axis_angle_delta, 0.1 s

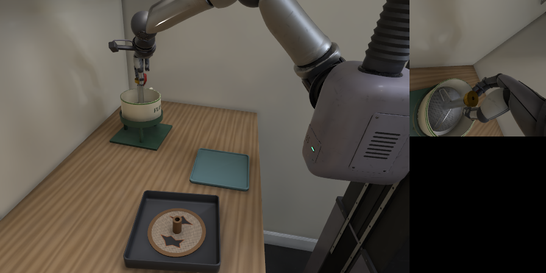R 585 -311 1067, -1 0 -100, 37 -93 -1, 35, tips 13 14 104, 20 62 106, 5 61 105, -8 35 48. Base. Camera 329 475 1359, 4 -85 -52, -99 -9 7

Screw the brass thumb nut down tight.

position: 0.0 0.3 0.0; rotation: 0.00 -0.01 1.00 38.5; gripper: 3.4; thumb: 0.0 0.1 0.0; index: 0.0 0.0 0.0; middle: 0.0 0.1 0.0; ring: 0.0 -0.2 0.5
base: 0.0 0.0 0.0
